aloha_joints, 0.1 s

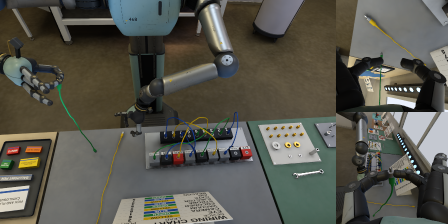R joints 107 86 -98 107 -29 53 145, 526 -270 573, 25 93 -26, 93 -15 33, 6, tips 0 -14 128, 23 88 141, 0 9 130, -23 78 145. L joints 72 16 -105 101 -41 -30 10, 465 -112 149, 26 -43 -86, 86 50 0, 32, tips 0 25 129, 23 -103 129, 0 -24 130, -23 -102 129. Torso joints 847. Base. Camera 975 -12 1049, -56 10 -83, 9 99 5
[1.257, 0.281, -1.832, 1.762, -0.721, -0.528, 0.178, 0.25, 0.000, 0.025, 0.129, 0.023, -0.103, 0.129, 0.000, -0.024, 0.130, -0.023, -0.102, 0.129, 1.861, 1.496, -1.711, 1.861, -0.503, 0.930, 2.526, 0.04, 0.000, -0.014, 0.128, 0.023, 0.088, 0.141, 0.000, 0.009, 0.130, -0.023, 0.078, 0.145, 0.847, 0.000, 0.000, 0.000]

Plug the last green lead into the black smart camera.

[1.258, 0.282, -1.831, 1.764, -0.723, -0.528, 0.179, 0.25, 0.000, 0.026, 0.129, 0.023, -0.102, 0.130, 0.000, -0.024, 0.130, -0.023, -0.102, 0.129, 1.987, 1.421, -1.875, 1.874, -0.417, 0.942, 2.568, 0.00, 0.000, 0.001, 0.118, 0.023, 0.090, 0.140, 0.000, -0.016, 0.111, -0.023, 0.077, 0.145, 0.846, 0.000, 0.000, 0.000]
